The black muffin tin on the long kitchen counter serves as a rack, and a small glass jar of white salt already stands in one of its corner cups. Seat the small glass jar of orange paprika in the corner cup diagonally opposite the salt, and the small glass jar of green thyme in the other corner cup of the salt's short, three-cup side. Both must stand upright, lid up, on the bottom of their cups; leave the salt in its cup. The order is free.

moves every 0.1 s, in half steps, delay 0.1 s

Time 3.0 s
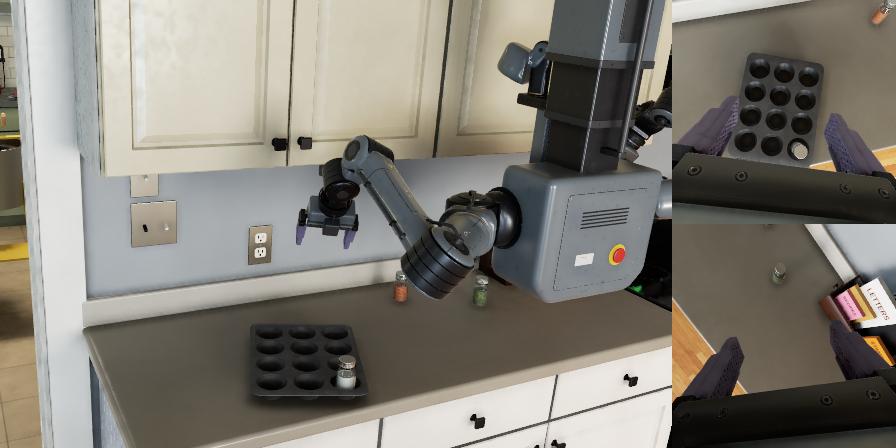C518 R682615731452585522500475597094e767590670 L501635627487581558599507512094e548606528

hold
B497498498
B488493494
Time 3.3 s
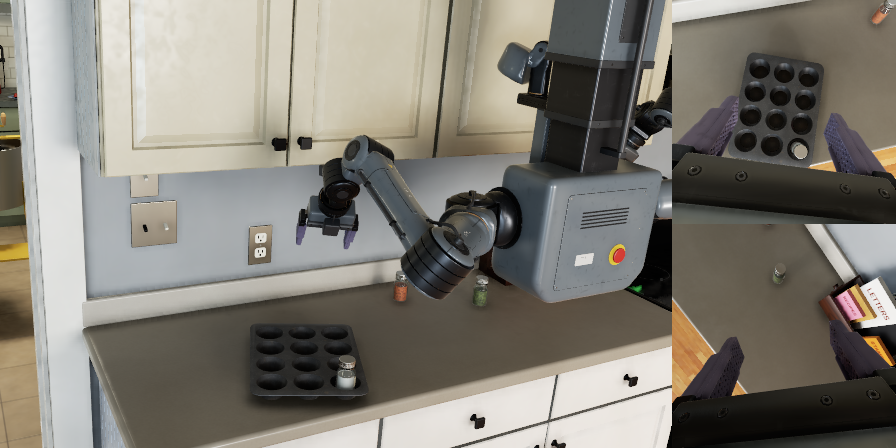C518 R682615731452585522500475597094e767590670 L501635627487581558599508512094e548606528

B476486488
B465480483
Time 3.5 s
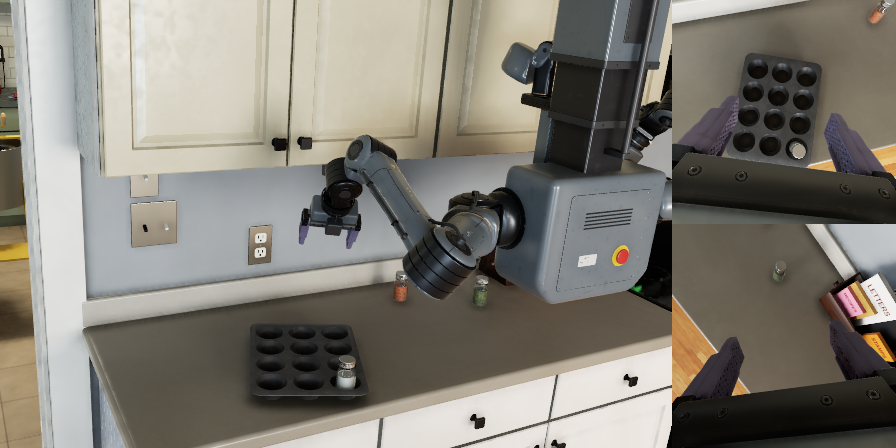C518 R686615728452585523501475597094e770590667 L504635627488581558599508511094e549606528

B456475479
B450472476
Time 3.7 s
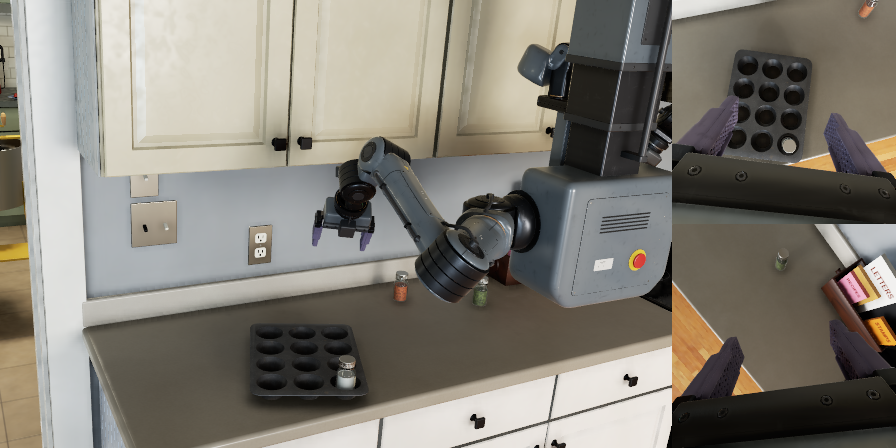C518 R697615721453585524504475597094e778590660 L512635626489581558599507508094e554606526

B447471474
B447471474
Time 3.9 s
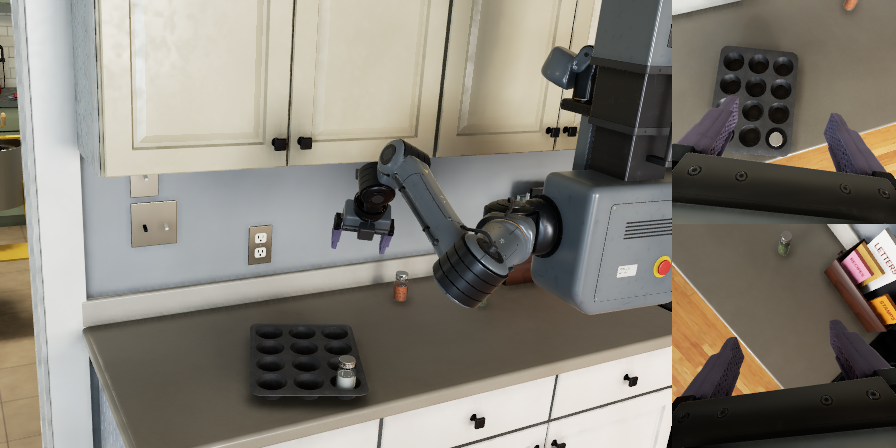C518 R712615712454585526508475597094e789590648 L523635623492581559600507504094e560606522

B450473476
B457476479
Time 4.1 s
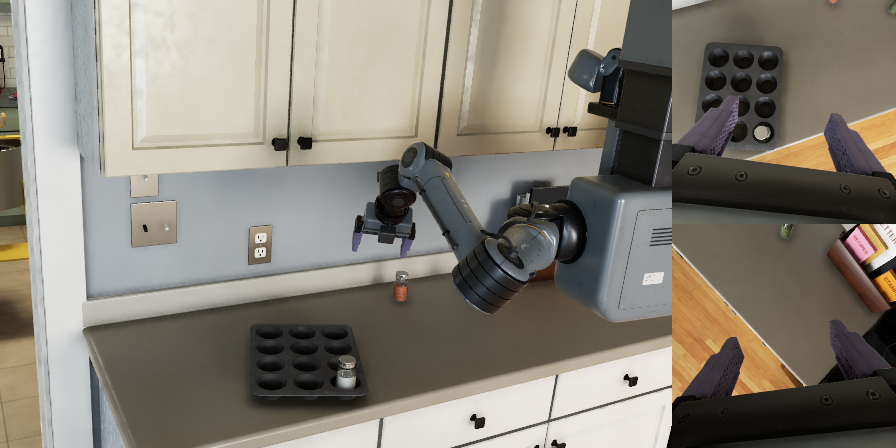C518 R727615701455585527512475596094e801590634 L534635620494581559600507500094e567606517

B466481483
B477487488
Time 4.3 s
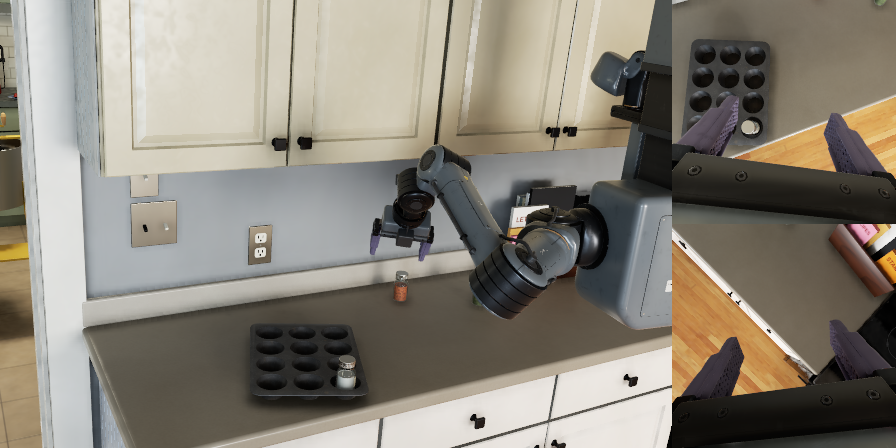C518 R738615692456585529515475596094e811590622 L543635617496581559600507497094e573606513

B488493494
hold
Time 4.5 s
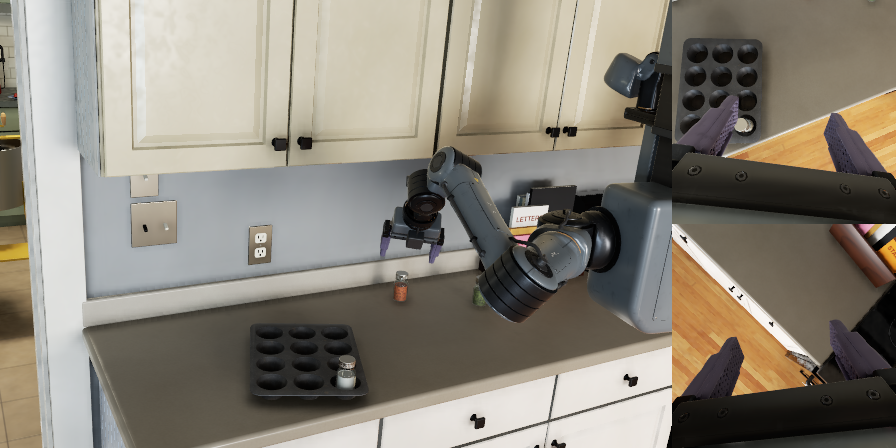C518 R743615688456585530516475595094e816590615 L547635616497581559600507495094e577606511

hold
hold
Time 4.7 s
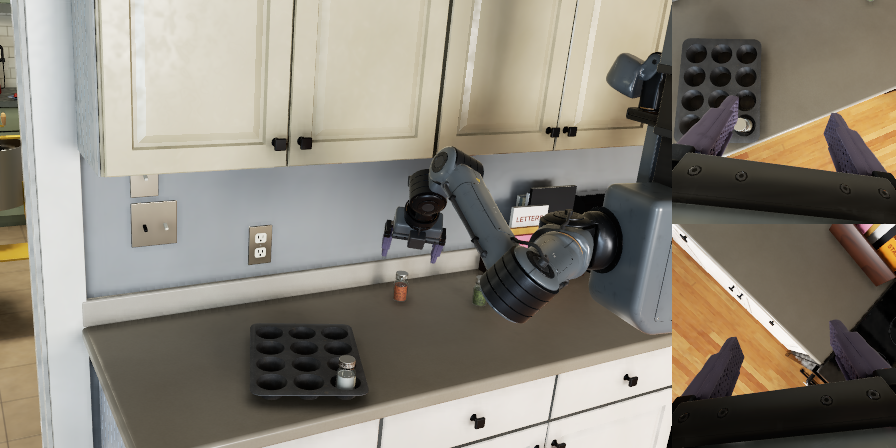C518 R743615688456585530516475595094e817590613 L547635616497581559600508495094e577606511

hold
hold
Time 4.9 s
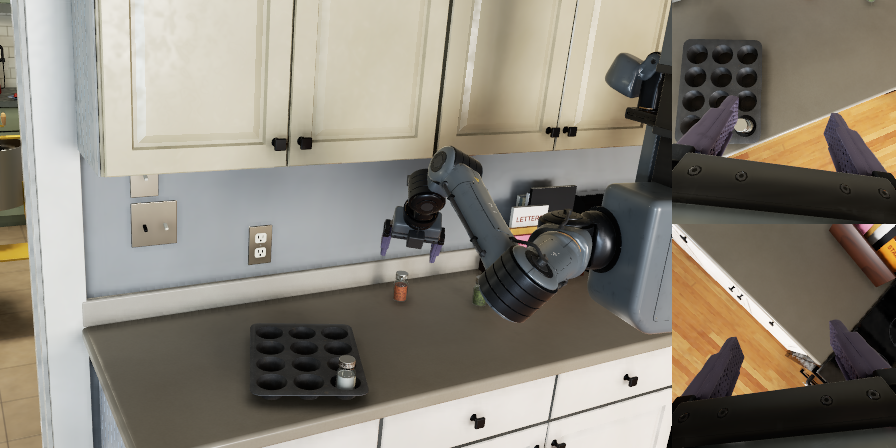C518 R743615688456585530516475595094e817590614 L547635616497581559600508495094e577606511

L501502504
L504510523500498500500
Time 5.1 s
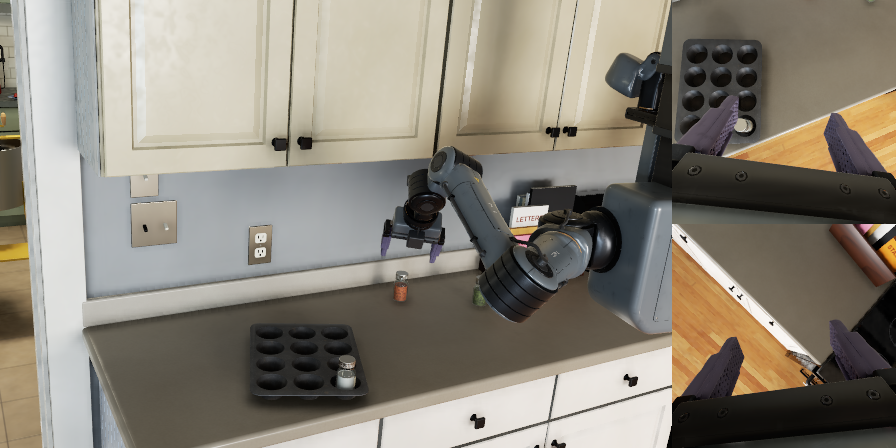C518 R743615688456585530516475595094e817590614 L547635616497581559600507495094e577606511

L506520545500496500500
L510528565502494499500
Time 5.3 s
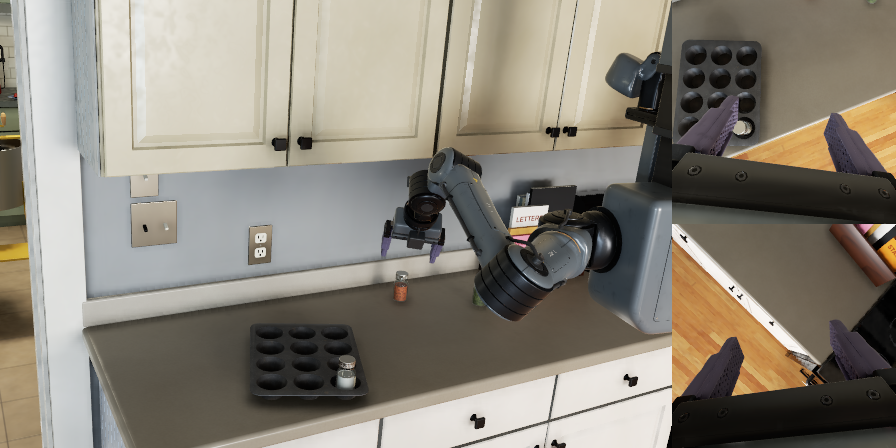C518 R743615688456585530516475596094e817590614 L548637620496581559600507496094e575606512

L512532576502492499500
L512534573502492499500e427522556
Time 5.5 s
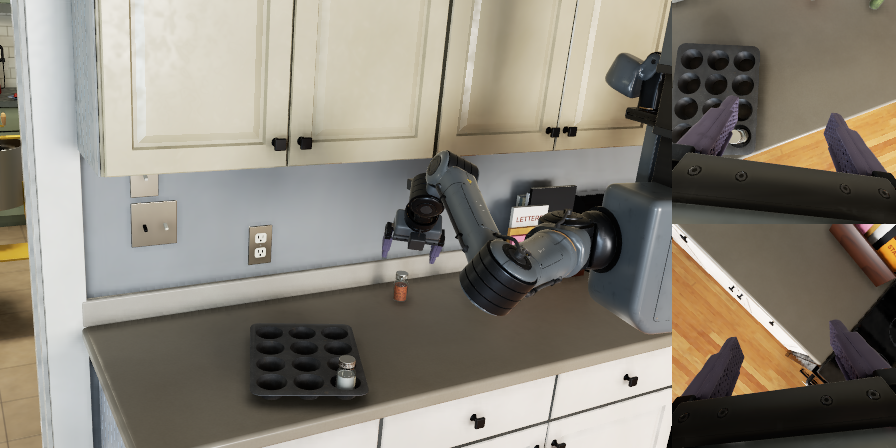C518 R743615688456585530516475596094e817590614 L549640627495580559600507499094e570605515

L513530568502492499500e416562574
L513526568503492500500e420558579
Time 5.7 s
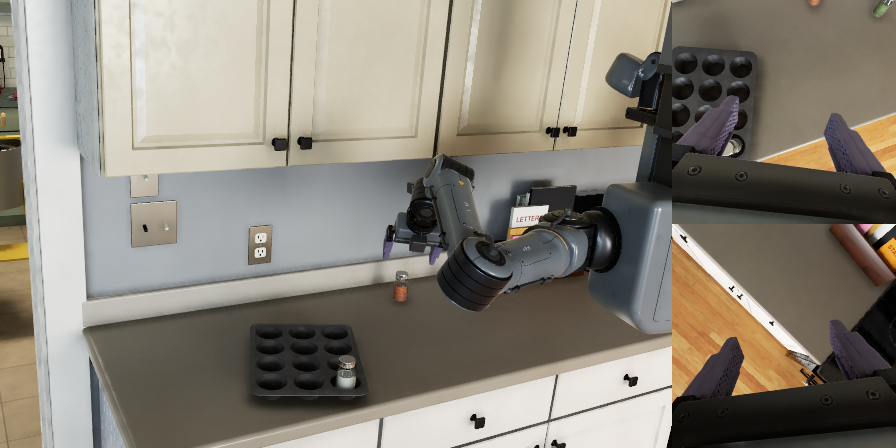C518 R743615688456585530516475595094e817590614 L550644635494580560600506502094e562607521

L513530578501492502500e434506577
L515538589500490500500e439472586
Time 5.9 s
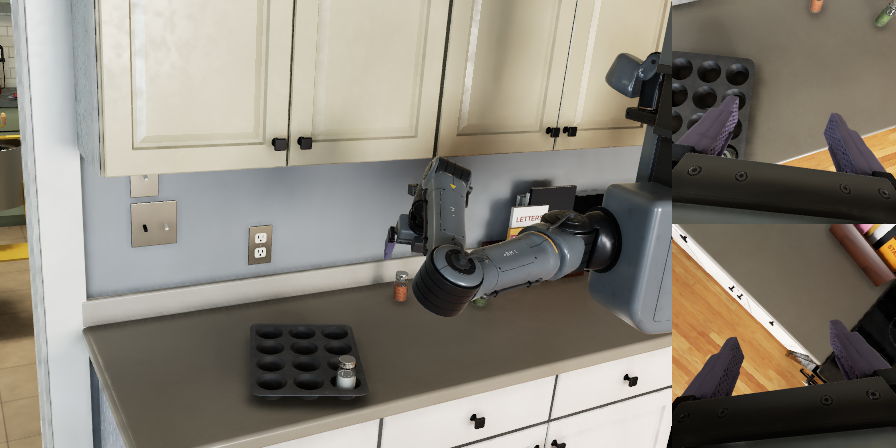C518 R743615688456585530516475595094e817590614 L551647643492580560600506505094e553614530

L516540594500488497500
L518538595503488497500
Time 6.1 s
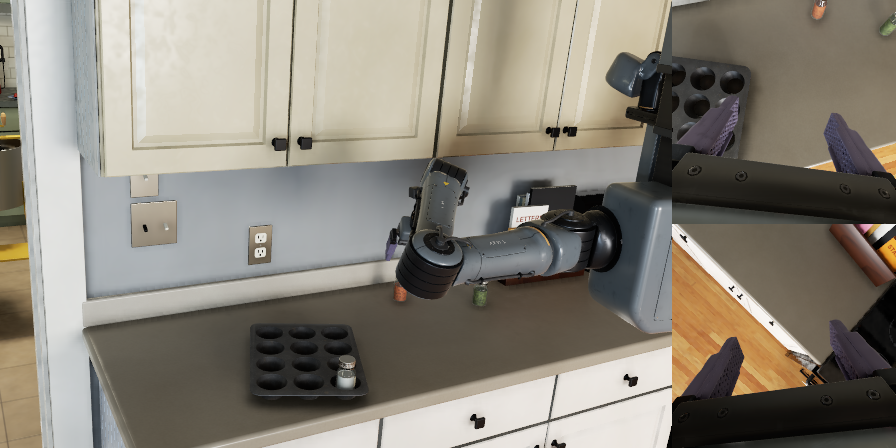C518 R743615688456585530516475595094e817590614 L553651653490580559599506509094e546611539

L519538594502488499500
L518540592502488499500
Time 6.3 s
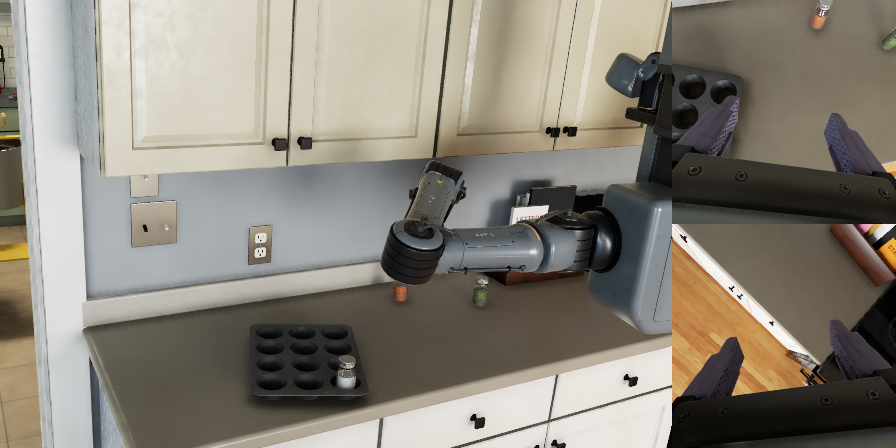C518 R743615688456585530516475596094e817590614 L555655664488579560599505514094e540610551

L516540594502488499500
L516540594502488499500
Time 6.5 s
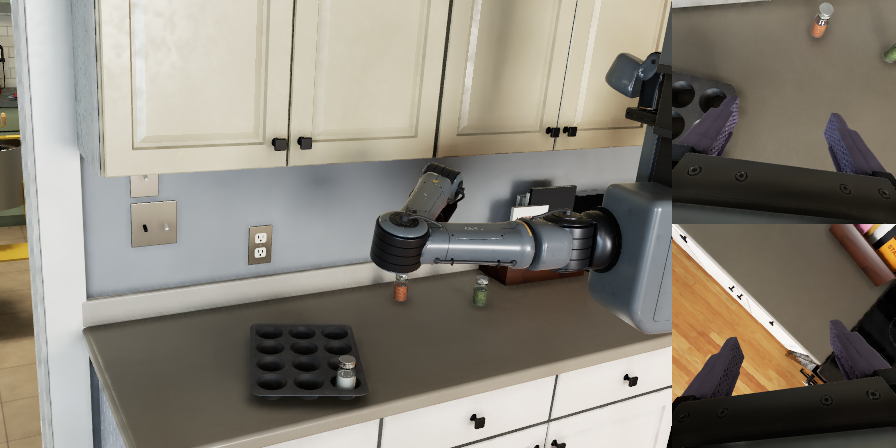C518 R743615688456585530516475595094e817590614 L557660674486579559598504518094e536610564

L516540594502488499500
L515540592504488499500
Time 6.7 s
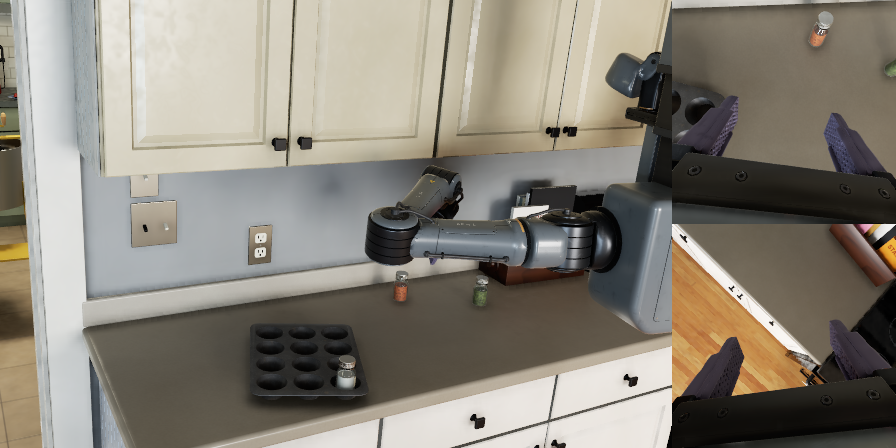C518 R743615688456585530516475595094e817590614 L559664684484579559597504522094e534612578

L515540592504488499500e505518598
L515542592502488499500e512516600
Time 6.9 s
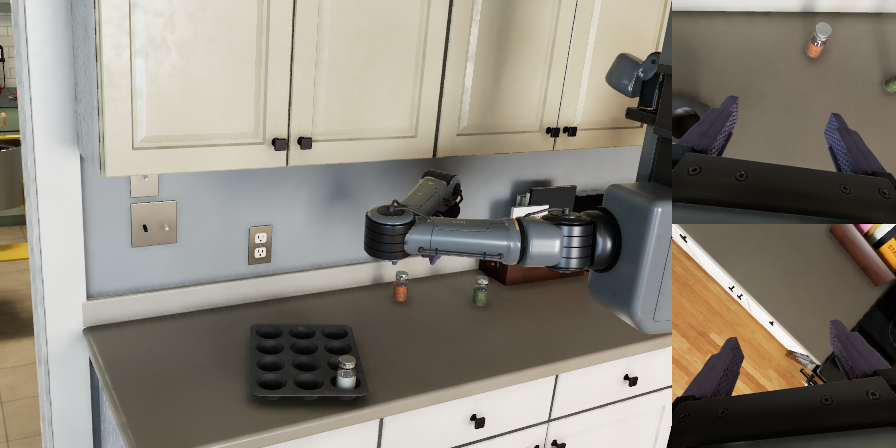C518 R743615688456585530516475595094e817590614 L561669695481578559596503527094e533615589

L514542593502488499500e520518598
L512544592502490499500
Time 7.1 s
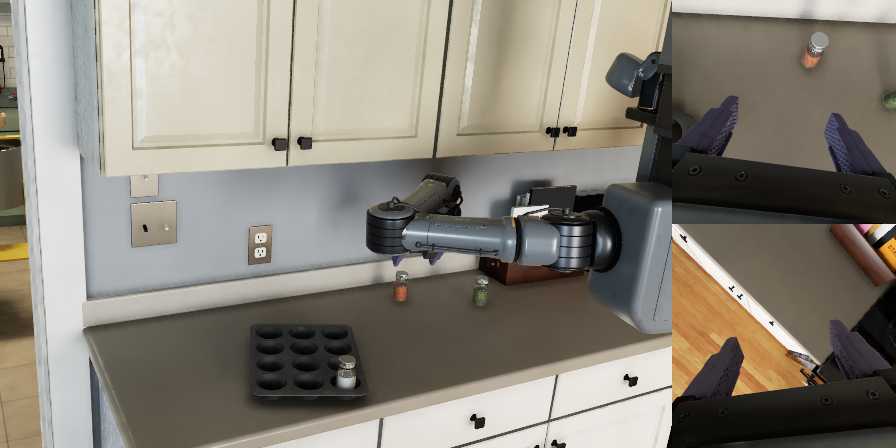C518 R743615688456585530516475595094e817590614 L562673705479578558595502531094e535616601

L511544590502490499500
L510546589502490499500
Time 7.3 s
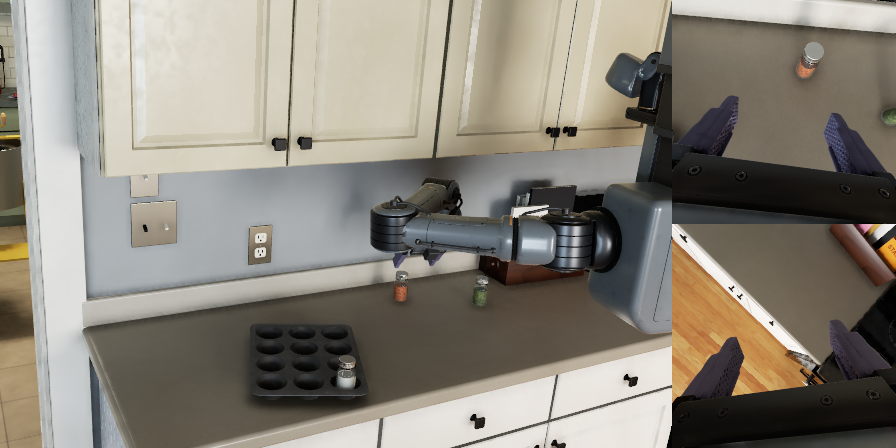C518 R743615688456585530516475595094e817590614 L564678715477578558594502535094e538619611

L507546586502490499500
L503546581502492499500
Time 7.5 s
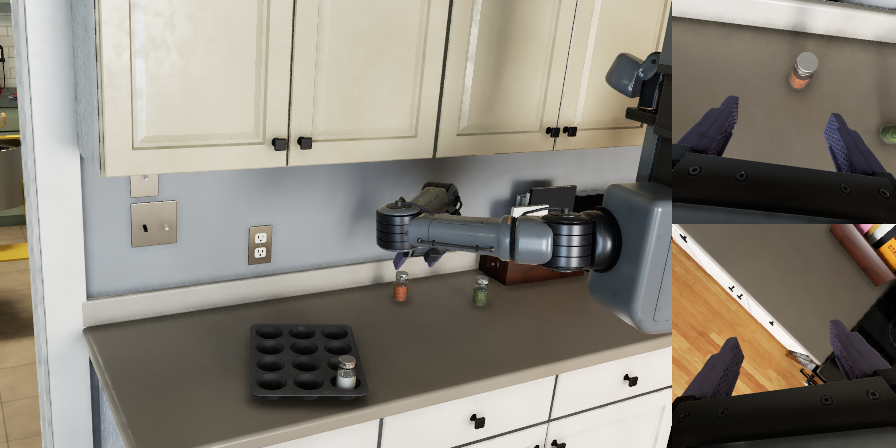C518 R743615688456585530516475595094e817590614 L565683725475578557592501538094e541621620

L500544571502494499500
L499540561502496499500
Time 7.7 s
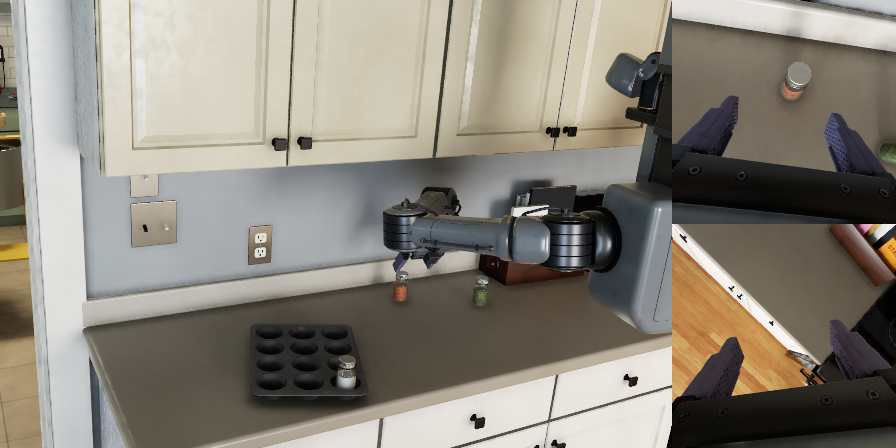C518 R743615688456585530516475595094e817590614 L566688734474578557591501541094e546624628

L497536549
L494530536
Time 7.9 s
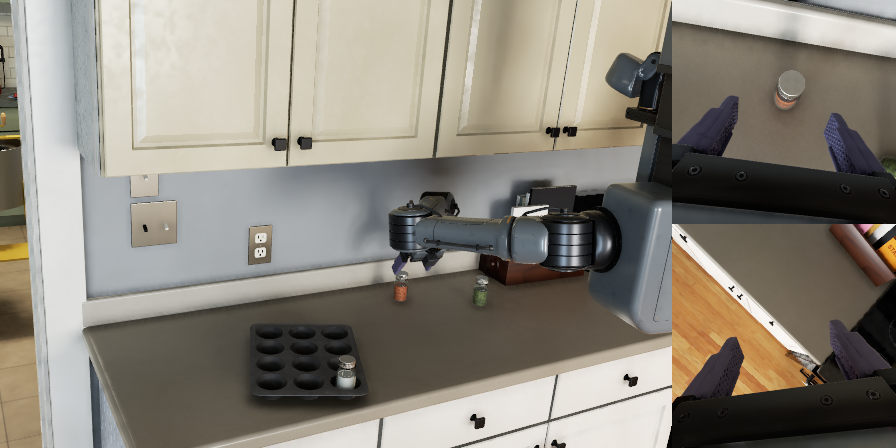C518 R743615688456585530516475595094e817590614 L566692740474578557591500542094e550626633

L494516518
L497504505
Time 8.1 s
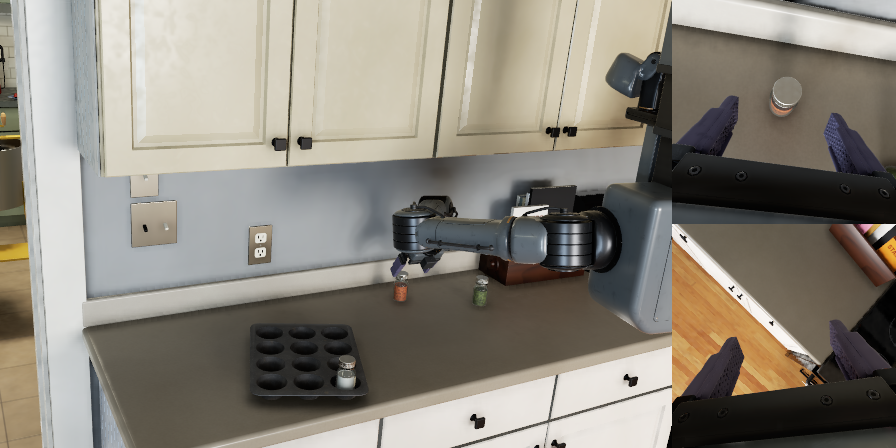C518 R743615688456585530516475595094e817590614 L565695743473578557591500542094e552628636

hold
hold
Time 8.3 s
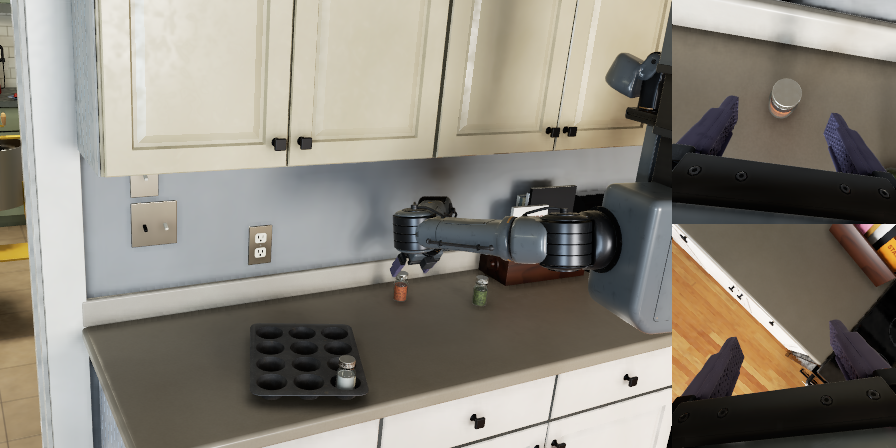C518 R743615688456585530516475595094e817590614 L565695744474578557591500542094e552628636

L494520515
L489540530
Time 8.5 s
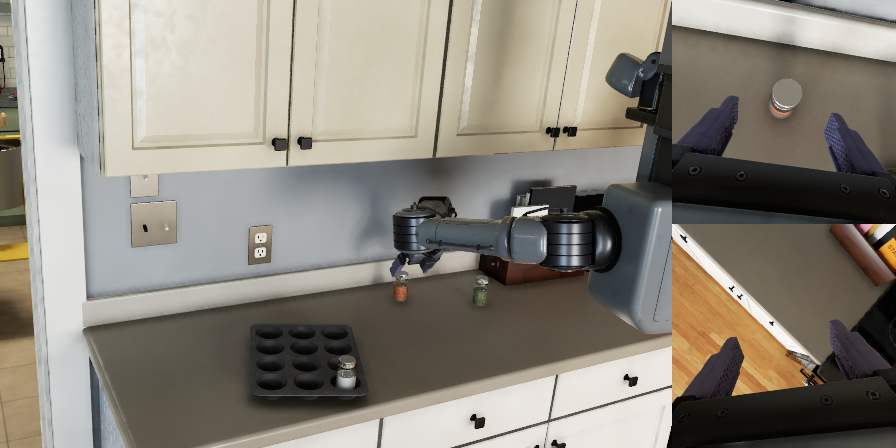C518 R743615688456585530516475595094e817590614 L565695744474578557591500542094e552628636

L487546534
L487542532
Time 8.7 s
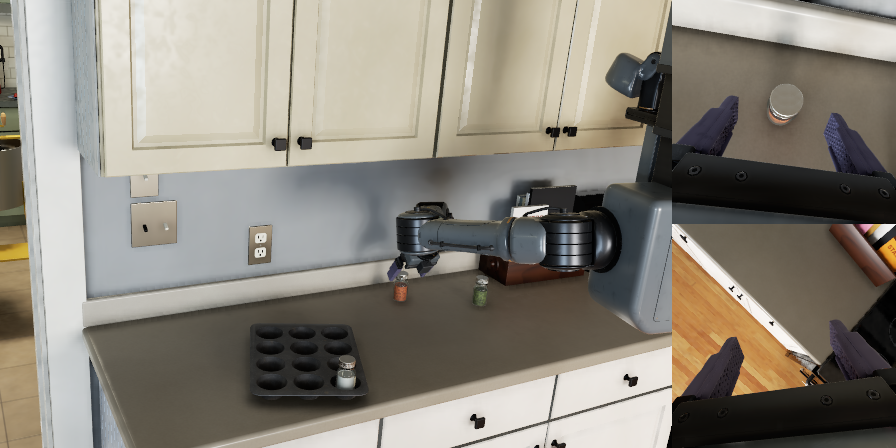C518 R743615688456585530516475595094e817590614 L564701748474578557591500542094e555630639

L488538529
L491532523501500502460
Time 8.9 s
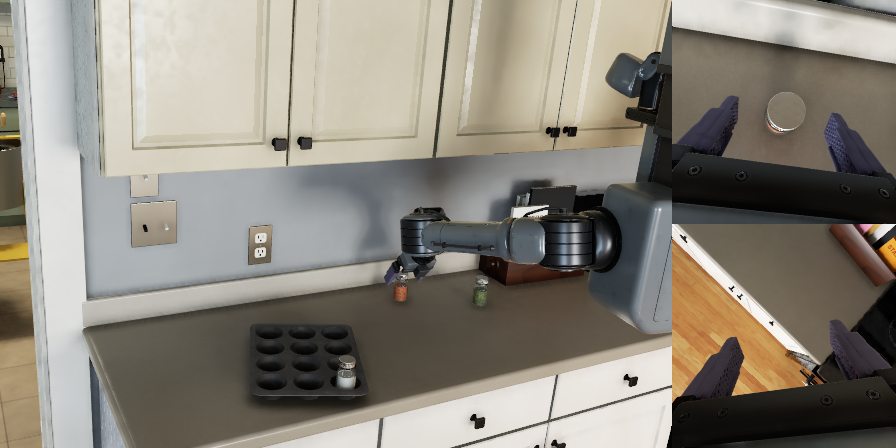C518 R743615688456585530516475595094e817590614 L562705751474578557591500542094e557632641

L491524518501500502460
L493518514500500500460
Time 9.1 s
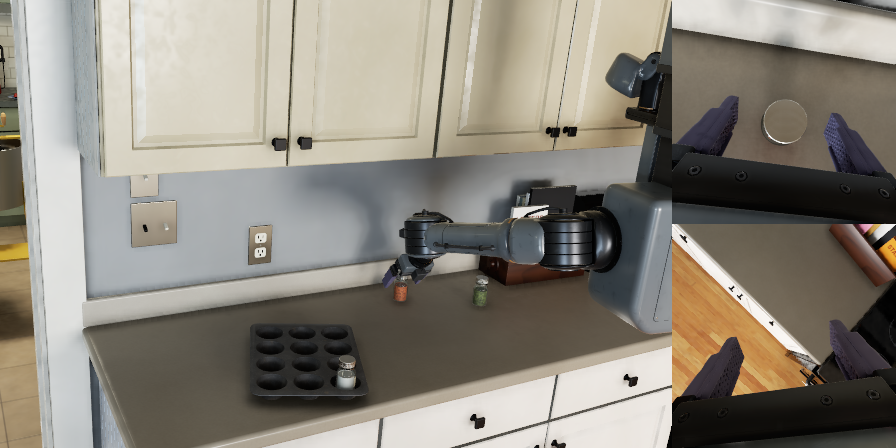C518 R743615688456585530516475595094e817590614 L561709754473578557591500542094e560633643

L496508508500500500460
L500502503500500500460
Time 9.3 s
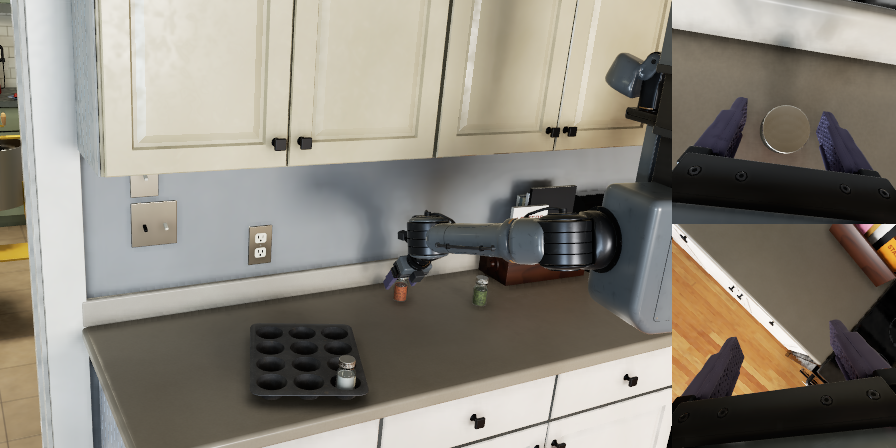C518 R743615688456585530516475595094e817590614 L560710755473578557591500542069e562634644

L499500498500500500472
hold
